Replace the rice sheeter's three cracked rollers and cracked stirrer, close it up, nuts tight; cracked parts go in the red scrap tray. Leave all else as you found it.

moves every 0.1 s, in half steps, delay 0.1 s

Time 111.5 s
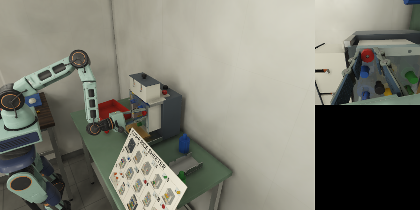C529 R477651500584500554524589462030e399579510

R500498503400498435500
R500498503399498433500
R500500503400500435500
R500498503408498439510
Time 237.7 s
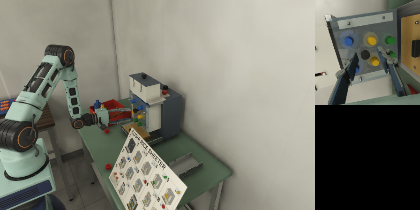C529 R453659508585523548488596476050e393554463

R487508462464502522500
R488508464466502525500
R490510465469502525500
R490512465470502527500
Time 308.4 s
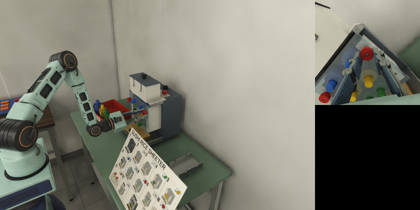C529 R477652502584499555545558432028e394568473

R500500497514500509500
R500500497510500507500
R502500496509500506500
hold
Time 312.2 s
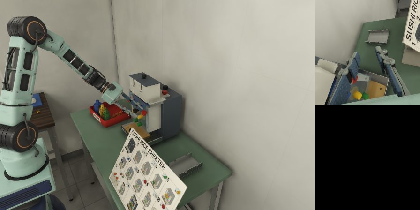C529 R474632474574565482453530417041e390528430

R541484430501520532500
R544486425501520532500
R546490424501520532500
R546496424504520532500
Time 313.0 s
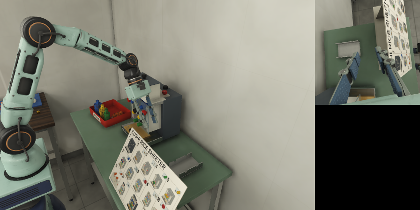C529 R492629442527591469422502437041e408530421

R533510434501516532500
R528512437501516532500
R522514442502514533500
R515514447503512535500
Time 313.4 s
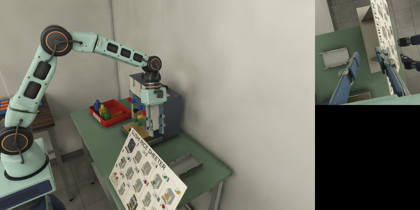C529 R499632428500595469417483447041e423537419

R512514452503510535500
R508514460502508533500
R501514464500506534500
R496516471501506532500
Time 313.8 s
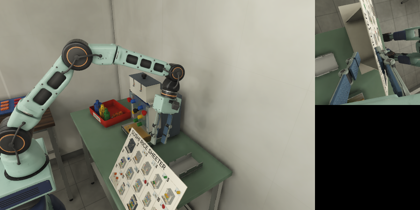C529 R501634420477593472420465452041e435546417

R492518476502504526500
R490516483500502517500
R493514490502500509500
R495508496500500503500
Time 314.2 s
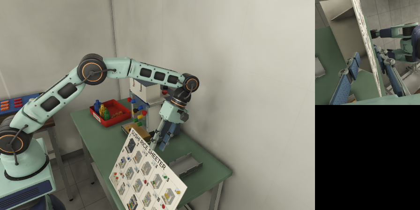C529 R499638414457587474427450453041e445557415

hold
hold
hold
R501504502
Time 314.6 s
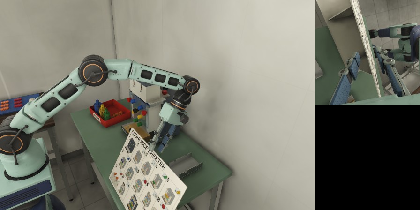C529 R499639414457586474427450454041e445557415

R500508503
R496516501499500498500
R489524495
R484530492
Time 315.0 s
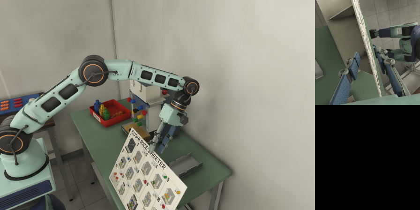C529 R498640414457586474427450454041e445557415

R483534490
R486530491
R490522493
R494514495
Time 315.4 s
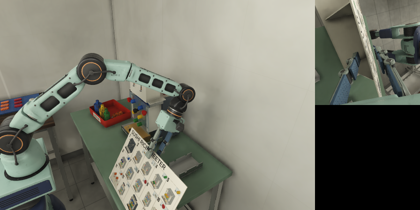C529 R495647412457586473427450454041e444556415

R496508498
hold
hold
R500500500500500500460
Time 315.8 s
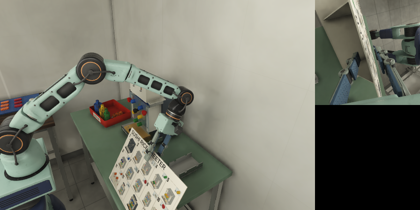C529 R494649411457586473427450454041e444556414

hold
hold
hold
hold
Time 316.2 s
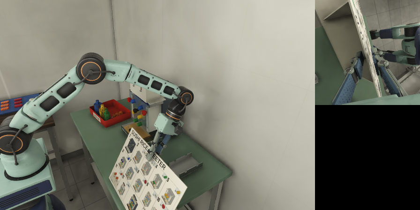C529 R494649411457586473427450454009e444556414

hold
hold
hold
hold
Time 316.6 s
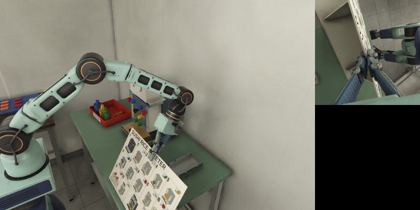C529 R494649411457586473427450454002e444556414

hold
R500494500
R501488502
R496478505
R491474512
R481474529
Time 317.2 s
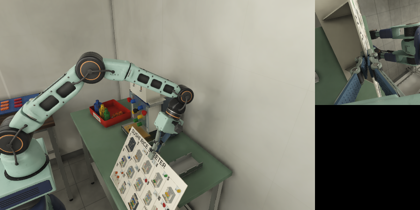C529 R494646412458587474427450454002e442554414

R469478545e476482525
R457488564
R450494577
R444496583
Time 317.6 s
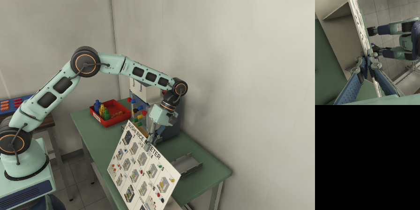C529 R486643423458587473426450454002e436549420

R444496583500500503500
R446498582
R446500582
R444498583
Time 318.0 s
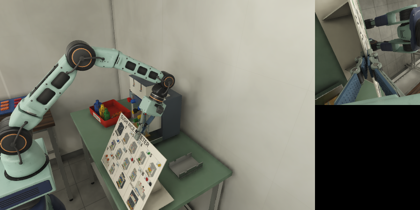C529 R476643439458586473427450454002e432547425

R444498583
R448502575
R456508565
R469518545
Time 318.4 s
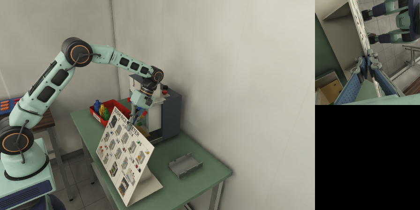C529 R464643456458587473427450454002e427546431

R482524526
R491524511
R498518504
R500510500
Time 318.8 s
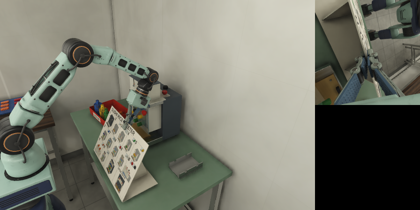C529 R459648463457586473427450454002e427548434

R502506499
hold
hold
R500498500
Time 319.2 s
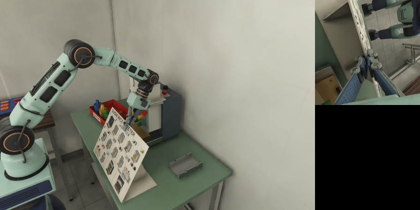C529 R460649463457586473427449454002e428549435

hold
hold
hold
R500500500500500500534
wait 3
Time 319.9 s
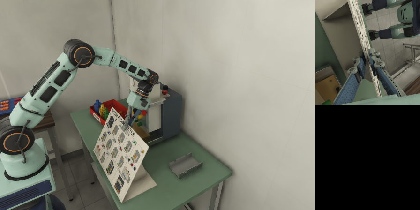C529 R460649463457586473427450454024e427549435

hold
hold
hold
R501496502
R505488504
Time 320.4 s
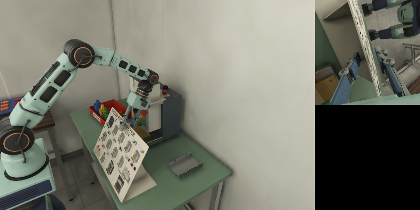C529 R460649463457586473427449454040e427549435

R509470506
R512452506500500500530
R507436502
R496426498
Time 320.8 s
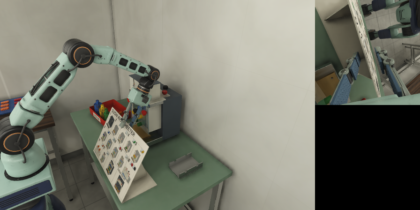C529 R461643464457586473427450454041e427548434

R484418492
R473416483500500500540
R467418479500500500540
R469424481498500501540
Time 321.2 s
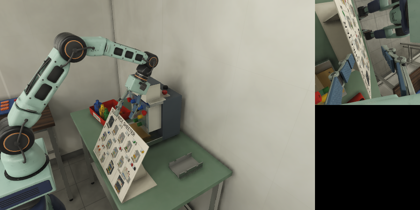C529 R458626463458587474427450454076e421541430

R477444485498500501540
R486466491498500501537
R494484495
hold
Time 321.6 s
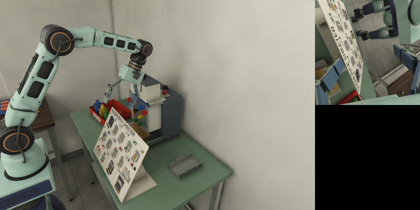C529 R453613459458587473426450454135e415535425

hold
hold
hold
hold
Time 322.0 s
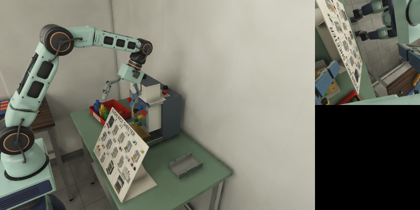C529 R453613459458586473427450454138e415535425

hold
hold
hold
hold
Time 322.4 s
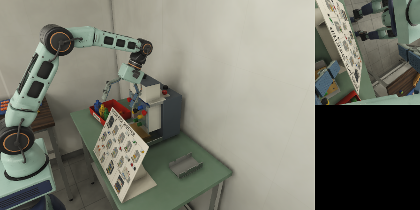C529 R453613459457586473427450454138e415535425

hold
hold
hold
hold
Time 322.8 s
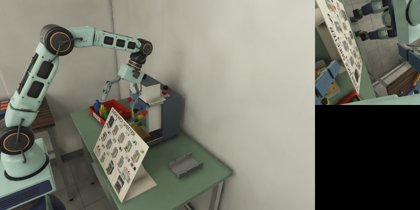C529 R453613459457586473427450454138e415535425

done
